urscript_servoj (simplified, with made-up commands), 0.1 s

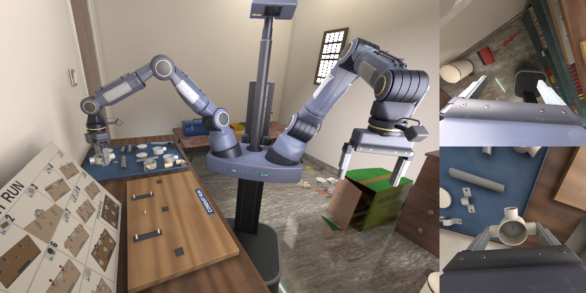R joints 36 32 -28 73 5 61 -28, 345 -635 103, 0 0 -100, 52 85 0, 93. L joints 2 21 -1 84 -20 75 3, 485 299 236, 0 0 -100, 0 -100 0, 110. Torso joints 533. Base. Camera 1002 16 478, -91 -19 -36, -22 98 4
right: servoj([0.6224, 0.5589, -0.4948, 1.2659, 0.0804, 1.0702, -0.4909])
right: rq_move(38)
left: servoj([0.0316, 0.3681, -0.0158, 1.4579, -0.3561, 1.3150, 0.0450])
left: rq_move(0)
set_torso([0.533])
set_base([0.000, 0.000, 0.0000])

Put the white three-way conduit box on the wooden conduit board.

right: servoj([0.4814, 0.5232, -0.5188, 1.3733, 0.0420, 1.0230, -0.3203])
right: rq_move(61)
set_base([0.000, 0.000, 0.0003])
